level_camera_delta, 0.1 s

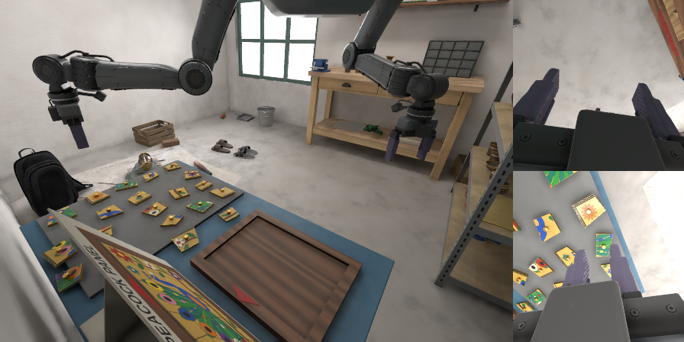R -537 290 690, 0 100 0, -60 0 80, 29. L 472 336 690, 0 100 0, -100 0 -8, 94. Base. Camera 496, 0 49 87, 100 0 0

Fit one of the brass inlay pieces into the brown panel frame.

R502501501500500500500 L502500500500500500500 B497489522
